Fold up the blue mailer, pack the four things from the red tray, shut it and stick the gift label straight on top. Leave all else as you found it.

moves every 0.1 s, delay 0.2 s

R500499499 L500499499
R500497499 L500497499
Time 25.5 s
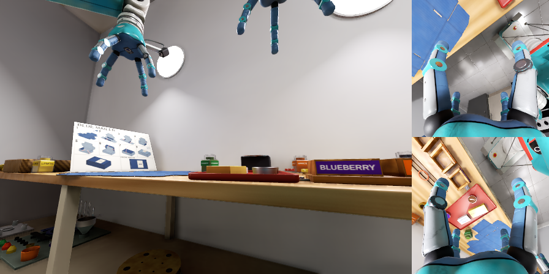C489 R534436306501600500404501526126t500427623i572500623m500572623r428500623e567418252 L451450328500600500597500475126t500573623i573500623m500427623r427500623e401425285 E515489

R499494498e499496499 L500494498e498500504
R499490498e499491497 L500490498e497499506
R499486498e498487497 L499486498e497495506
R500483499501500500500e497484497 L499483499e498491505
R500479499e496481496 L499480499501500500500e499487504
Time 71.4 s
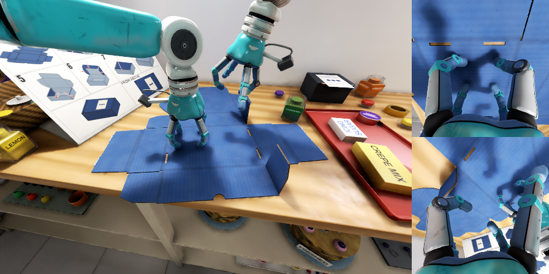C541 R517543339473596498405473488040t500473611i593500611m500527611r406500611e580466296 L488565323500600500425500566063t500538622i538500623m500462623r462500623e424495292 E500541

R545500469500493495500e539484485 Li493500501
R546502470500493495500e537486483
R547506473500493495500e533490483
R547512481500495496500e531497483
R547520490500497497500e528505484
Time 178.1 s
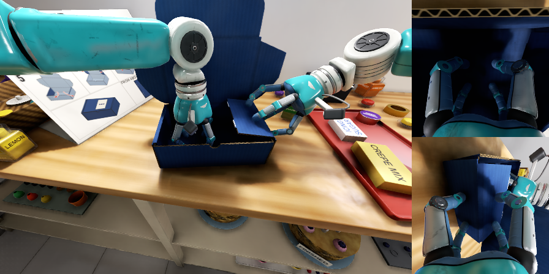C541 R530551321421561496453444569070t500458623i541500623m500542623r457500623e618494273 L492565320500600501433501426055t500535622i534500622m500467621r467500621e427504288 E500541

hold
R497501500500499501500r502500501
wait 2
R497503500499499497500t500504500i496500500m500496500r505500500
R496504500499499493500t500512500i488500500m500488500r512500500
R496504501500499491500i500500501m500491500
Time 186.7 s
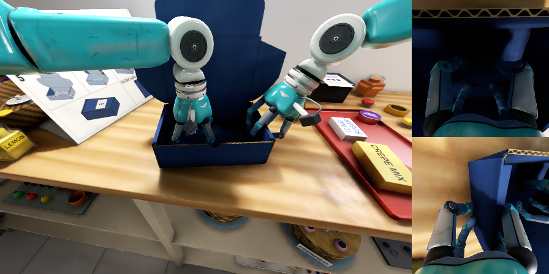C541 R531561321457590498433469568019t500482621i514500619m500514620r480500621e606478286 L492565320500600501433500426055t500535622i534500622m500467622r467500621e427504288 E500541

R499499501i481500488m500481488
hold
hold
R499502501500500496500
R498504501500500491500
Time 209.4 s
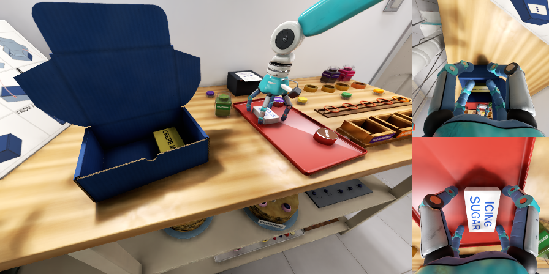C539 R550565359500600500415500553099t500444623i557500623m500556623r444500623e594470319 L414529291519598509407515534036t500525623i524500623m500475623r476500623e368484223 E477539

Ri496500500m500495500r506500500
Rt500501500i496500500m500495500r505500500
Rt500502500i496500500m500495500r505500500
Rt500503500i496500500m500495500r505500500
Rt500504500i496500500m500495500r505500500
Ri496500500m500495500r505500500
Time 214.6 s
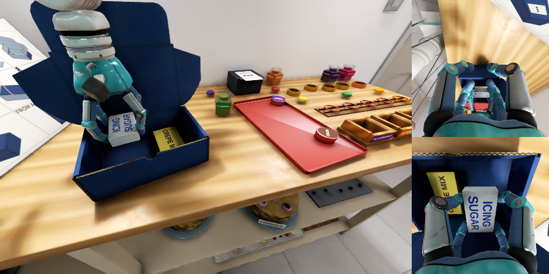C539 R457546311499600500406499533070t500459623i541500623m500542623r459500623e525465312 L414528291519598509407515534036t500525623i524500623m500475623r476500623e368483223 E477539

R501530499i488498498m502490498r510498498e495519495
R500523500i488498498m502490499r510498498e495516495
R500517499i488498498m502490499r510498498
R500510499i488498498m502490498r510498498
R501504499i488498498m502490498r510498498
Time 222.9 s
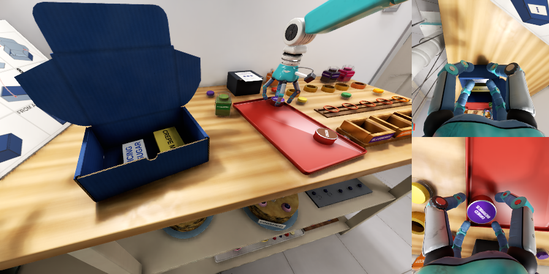C539 R569564384500600501406499533071t500458623i542500623m500542623r462500622e588480320 L414528291519598509407515534036t500525623i524500623m500475623r476500623e368484223 E477539

Rt500505500i495500500m500495500r503500502
Rt500505500i495500500m500495500r503500501
Rt500505500i495500500m500495500r504500501
Rt500505500i495500500m500495500
Rt500505500i499500500m500495500
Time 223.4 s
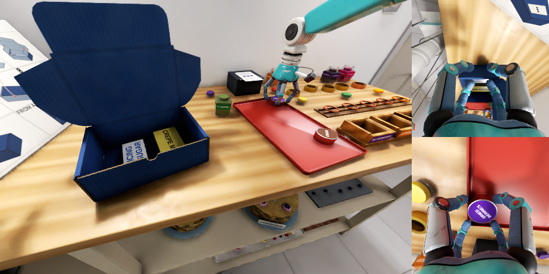C539 R569564384500600502406499533059t500464623i537500623m500537623r465500622e588480320 L414528291519598509407515534036t500525623i524500623m500475623r476500623e368484223 E477539

Rt500505500i501500500m500495500
Rt500501500m500495500r504500501
Rm500499500
Rt500503499i496500499m500497499r502500500
Rt500507498i490500498m500491497r508500499
Rt500510497i486500497m500487496r512500497
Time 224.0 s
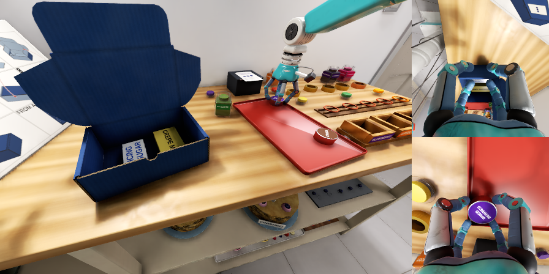C539 R569564384500600502406499533051t500467623i536500623m500532623r465500623e588480320 L414528291519598509407515534036t500525623i524500623m500475623r476500623e368484223 E477539

Ri488500497
Rr506500499
Rr503500499
Rr503500500
hold
hold
R500499500500500500500r503500499
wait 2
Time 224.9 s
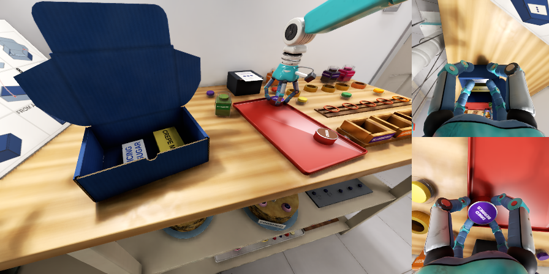C539 R569564384500600501405500532050t500467623i534500623m500531623r474500621e587480320 L414528291519598509407515534036t500525623i524500623m500475623r476500623e368484223 E477539

R501499499
hold
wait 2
R500502498
R499504497499501501500
hold
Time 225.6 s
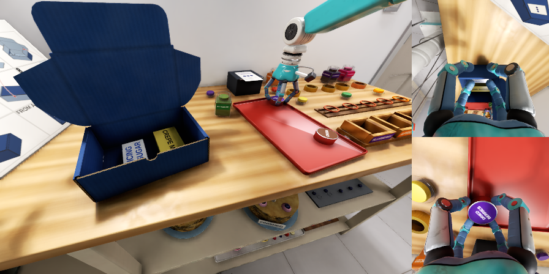C539 R569564384500600501405500532049t500468623i534500623m500531623r474500621e587480320 L414528291519598509407515534036t500525623i524500623m500475623r476500623e368484223 E477539

hold
hold
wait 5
R499493497
R499480497
R500462499m501489497
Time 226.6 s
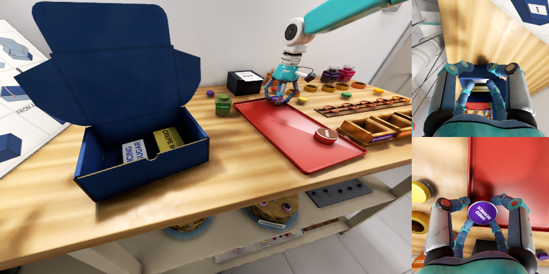C539 R569564384500600500405500532049t500468623i534500623m500531623r474500621e587480320 L414528291519598509407515534036t500525623i524500623m500475623r476500623e368484223 E477539

R498452496i488500497m501489497r505500498
R489453489t500506499
R479460481e513468494
R469475472e508472495
R463488466e504482497
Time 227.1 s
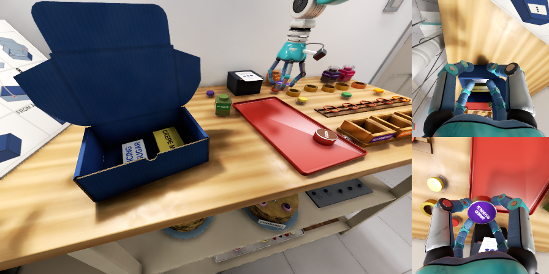C539 R567546382500600500405500533046t500471622i533500623m500530623r474500621e594468319 L414528291519598509407515534036t500525623i524500623m500475623r476500623e368484223 E477539

R461496464
R460498464i490500497
R460499463
R460498463
R460498464e484494505
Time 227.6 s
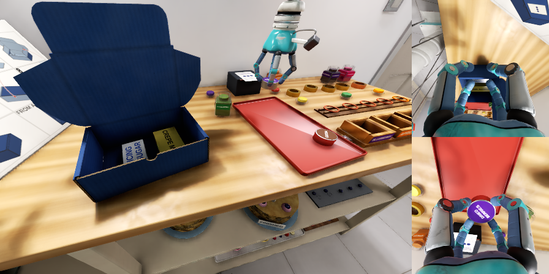C539 R547540364500600500405500533046t500470623i532500623m500529623r473500621e596458317 L414528291519598509407515534036t500525623i524500623m500475623r476500623e368484223 E477539

R460499464e480494506
R460499465
R459499465
R457498467
R456498470
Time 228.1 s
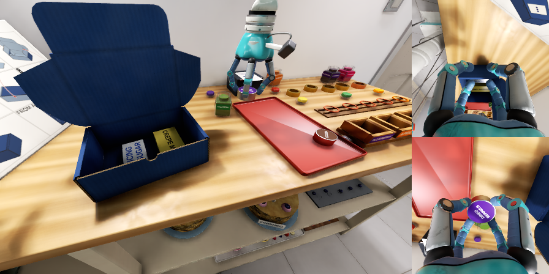C539 R525540345500600501405499533046t500470623i532500623m500529623r473500621e587456320 L414529291519598509407515534036t500525623i524500623m500475623r476500623e368484223 E477539

R454498473e459501505
R453499476e455501503
R452499478e454505501
R451498480e453507498
R452499482500500500500e455507495
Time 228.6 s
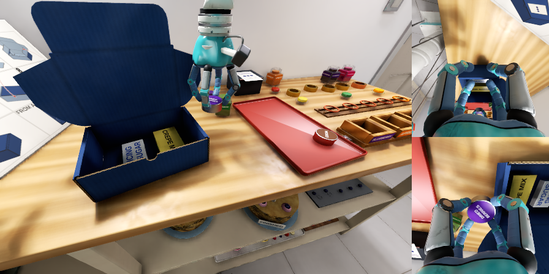C539 R500540330500600500405500533046t500470623i532500623m500529623r473500621e567457323 L414528291519598509407515534036t500525623i524500623m500475623r476500623e368484223 E477539

R456501484e458508493
R470506489e471509494
R486512494i491501498m499490497r506501498e483509496
R496509498i491501498m499490497r506501498e493505498
R500502499i491501498m498490497r506501498e499503500
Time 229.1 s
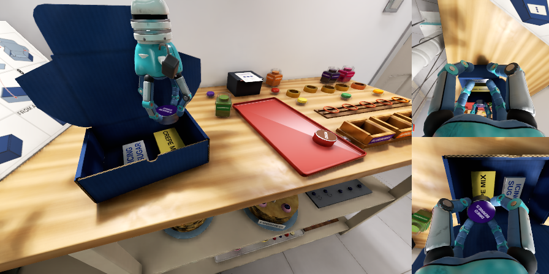C539 R477542321500600500405500533046t500470623i532500623m500529623r473500621e545462320 L414529291519598509407515534036t500525623i524500623m500475623r476500623e368484223 E477539

Ri490501497m498490497r506501498
Ri490501497m498490497r506501498
Ri490501497m498490497r506501498
Ri491501498m498490497r506501498
R499503500i491501498m498490497r506501498
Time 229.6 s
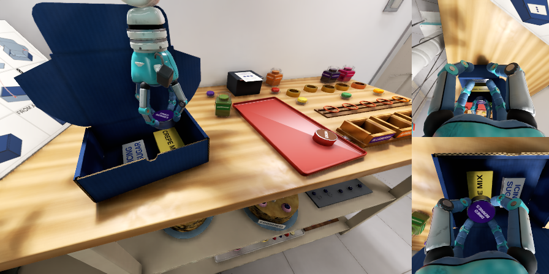C539 R476544321500600500405500533046t500470623i532500623m500529623r473500621e543463320 L414529291519598509407515534036t500525623i524500623m500475623r476500623e368484223 E477539

R498511500i491501498m498490498r506501498
R498520500i491501498m498490498r506501498
R499525501i491501497m498490497r506501498
R501523500i491501498m498490497r506501498
R501517499i491501498m498490497r507501498
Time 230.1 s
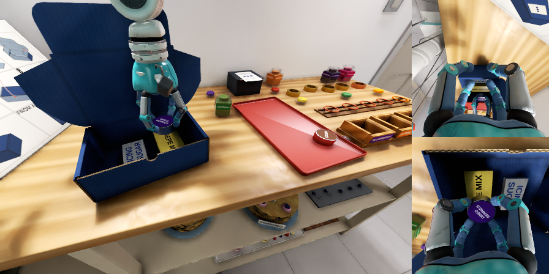C539 R475549321500600500405500533046t500470623i532500623m500529623r473500621e542466320 L414529291519598509407515534036t500525623i524500623m500475623r476500623e368484223 E477539

R501512499i491501498m498490497r507501498
R500509499i491501498m498490497r507501498
R500506499t500506498i491501498m498490497r507501498
Ri491501498m498490497r507501498
Ri491501498m498490497r507501498
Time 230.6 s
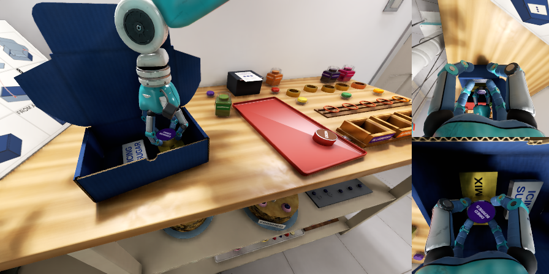C539 R475558321499600500405499533045t500470623i532500623m500529623r473500621e540472319 L414529291519598509407515534036t500525623i524500623m500475623r476500623e368484223 E477539

Ri491501498m498491497r507501498
Ri491501498m498491498r507501498
R500499500500500500500i491501498m498491498r507501498
Ri491501498m498490498r507501498
Ri491502498m497490497r507501498
Ri491502498m497490497r507501498
Ri491502498m497490497r507501497
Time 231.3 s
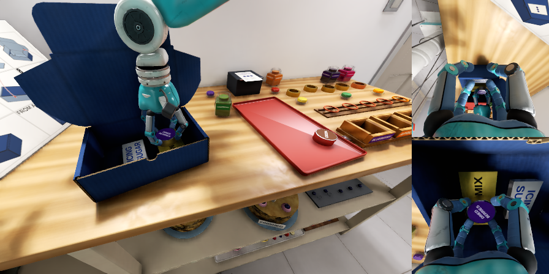C539 R475558321499600500405499533046t500470623i532500623m500529623r473500621e540472319 L414529291519598509407515534036t500525623i524500623m500475623r476500623e368484223 E477539

R500499499i491502498m497490497r507501497
Ri491502498m497490497r507502497
Ri491502498m497490497r507502498
Ri491502498m497490497r507502498
Ri491502498m497490497r507502498
Ri491502498m497490497r507502498
Ri492502498m497490497r507502497
Ri492502498m497490497r508502497
Rt500506499i492501498m497491498r507501498
Rt500502499i496501499m499496499r503501499
Rt500499500i501500500m500501500r499500500
Rt500498500i502500500m500502500r498500500
Rt500497500i503500500m500503500r497500500
Rt500496500i504500500m500504500r496500500
Rt500495500i505500500m500507500r494500501
Rt500496500i502500500r493500502
Rt500497500r494500502
hold
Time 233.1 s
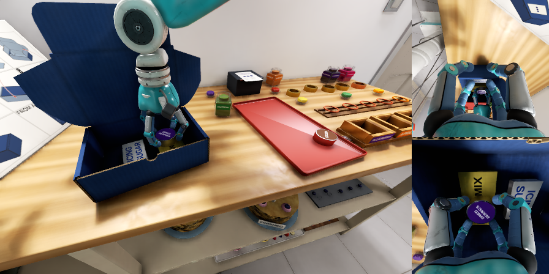C539 R474558321499600500405499533055t500465623i537500623m500534623r469500621e540472319 L414529291519598509407515534036t500525623i524500623m500475623r476500623e368484223 E477539

hold
R501498499r498500500
R502497499
R502490499
R501480499
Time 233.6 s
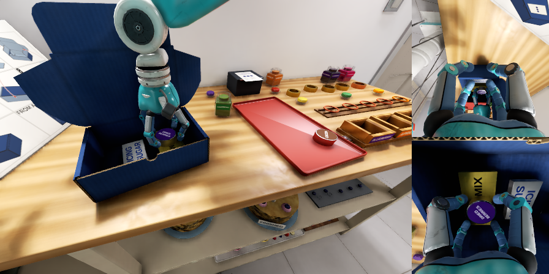C539 R475558321499600500405499533062t500462623i538500623m500538623r463500623e540472319 L414529291519598509407515534036t500525623i524500623m500475623r476500623e368484223 E477539

R505467500
R511456502
R519463505
R526482507e525485505
R529494509e524490504
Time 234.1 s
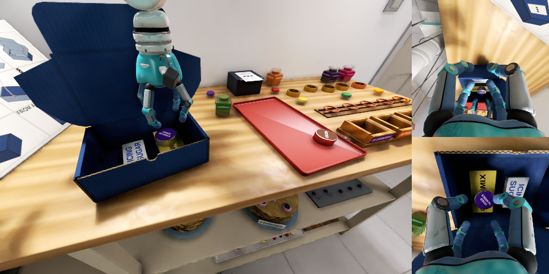C539 R478542322499600501405499533062t500462623i538500623m500538623r462500623e545464321 L414529291519598509407515534036t500525623i524500623m500475623r476500623e368484223 E477539

R529496509e527495504
R530497508e527496503
R530498508
R531499508
R530498508
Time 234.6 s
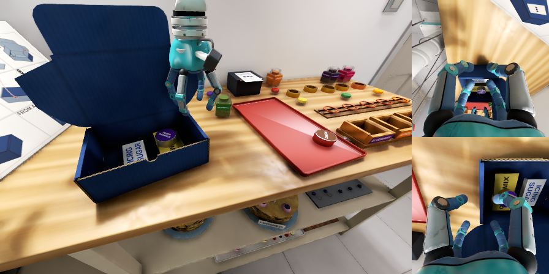C539 R494540327499600500405499533062t500462623i538500623m500538623r462500623e560459323 L414529291519598509407515534036t500525623i524500623m500475623r476500623e368484223 E477539

R531499507
R531499505
R531499503
R531499503
R532499502
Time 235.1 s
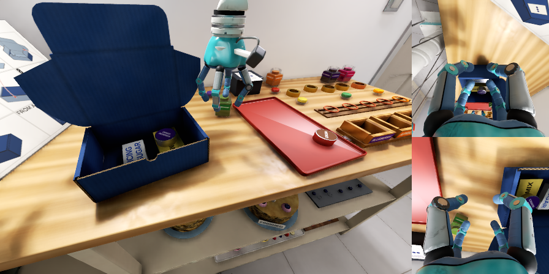C539 R510540331499600500405499533062t500462623i538500623m500538623r462500623e575457322 L414529291519598509407515534036t500525623i524500623m500475623r476500623e368484223 E477539

R532499500e524495493
R531499499e524494492
R531498498
R532499497
R532499497
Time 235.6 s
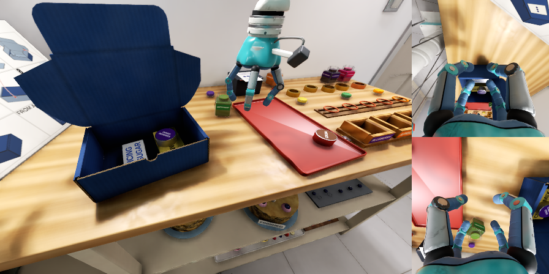C539 R527540332499600500405499533062t500462623i538500623m500538623r462500623e590455319 L414529291519598509407515534036t500525623i524500623m500475623r476500623e368484223 E477539

R531499497
R531499497
R531499497
R531499496
R532499496
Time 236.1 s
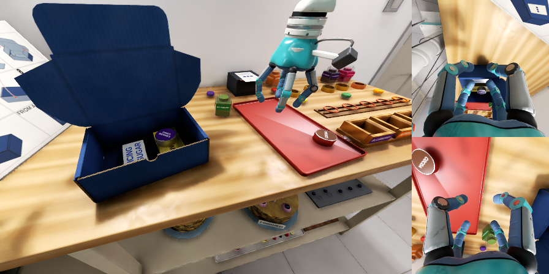C539 R544540331499600500405499533062t500462623i538500623m500538623r462500623e605454312 L414529291519598509407515534036t500525623i524500623m500475623r476500623e368484223 E477539

R532499496
R531500496
R531500496
R532500497
R531501497
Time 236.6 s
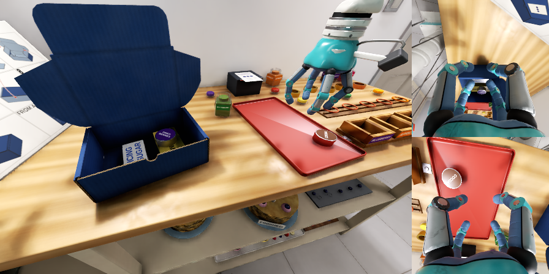C539 R561540329499600500405499533062t500462623i538500623m500538623r462500623e618452302 L414529291519598509407515534036t500525623i524500623m500475623r476500623e368484223 E477539

R531511497
R530525497
R521530498
R509526499e496507507
R501516499e494504508
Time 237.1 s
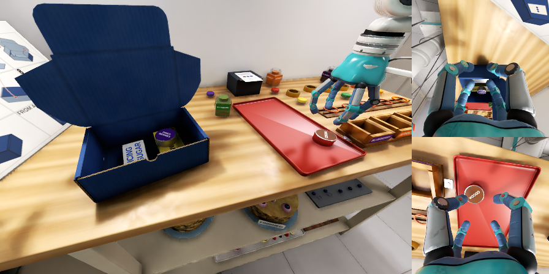C539 R578548327499600500405499533062t500462623i538500623m500538623r462500623e627452293 L414529291519598509407515534036t500525623i524500623m500475623r476500623e368484223 E477539

R499505500
hold
hold
R502507502t500498500i502500500m500502500r498500500
R505516504t500495500i505500500m500505500r496500500
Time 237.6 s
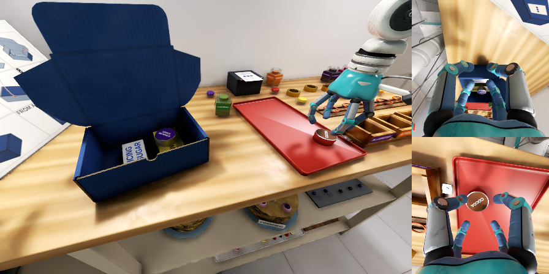C539 R579554327499600500405499533062t500462623i538500623m500538623r462500623e625454295 L414528291519598509407515534036t500525623i524500623m500475623r476500623e368484223 E477539

R505518503
R503516501m500503500
R502514500
R501512500
R500507499
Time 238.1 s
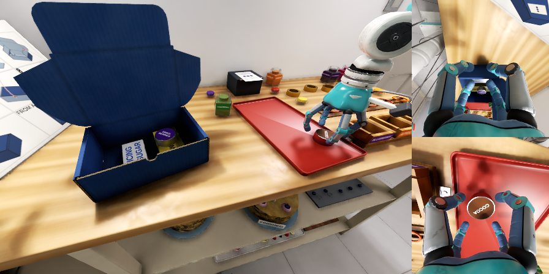C539 R580562329499600500405499532071t500458623i542500623m500542623r458500623e624458298 L414528291519598509407515534036t500525623i524500623m500475623r476500623e368484223 E477539

hold
hold
hold
Rt500505500i495500500m500495500r505500500
hold
Rm500495500
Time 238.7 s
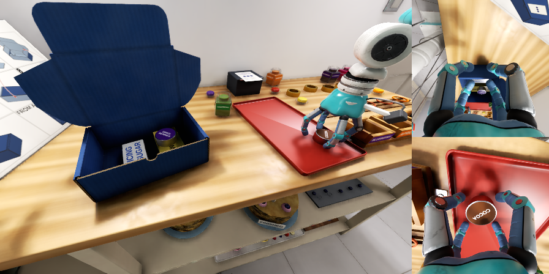C539 R580565329499600500405499533071t500457623i542500623m500542623r458500623e623460299 L414529291519598509407515534036t500525623i524500623m500475623r476500623e368484223 E477539

Rt500505500i495500500m500495500r505500500
Rt500505500i495500500m500495500r505500500
Rm500495500
Rt500504500i496500500m500495500r505500500
Rt500505500i495500500m500495500r505500500
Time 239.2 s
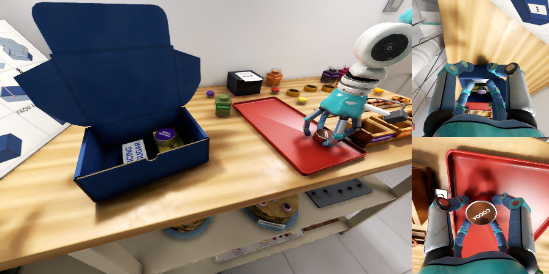C539 R580565329499600500405499533056t500465623i535500623m500535623r465500623e623460299 L414529291519598509407515534036t500525623i524500623m500475623r476500623e368484223 E477539

Rm500495500
Rt500504500i496500500m500495500r504500500
Rt500499500i501500500m500499500r505500500
Rt500501500i499500500m500498500r501500500
Rt500505499i493500499m500493498r505500499
Rt500509498i487500497m500488496r510500497
Rt500509497i487500496m500487495r511500496
Rr511500496
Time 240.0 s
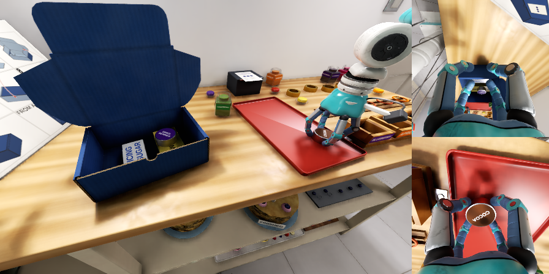C539 R580565329499600500405499533047t500470623i531500623m500530623r471500623e623460299 L414529291519598509407515534036t500525623i524500623m500475623r476500623e368484223 E477539

Rm500488496
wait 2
R500487500
R500474500
R500461499
R497454499
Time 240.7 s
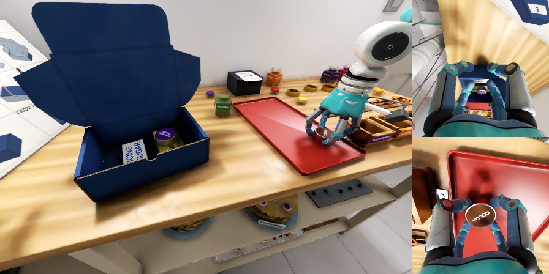C539 R580563329499600500405499533045t500470623i530500623m500529623r472500623e623459298 L414529291519598509407515534036t500525623i524500623m500475623r476500623e368484223 E477539

R484455500
R469462501
R457477502e480495521
R449490503
R446496504
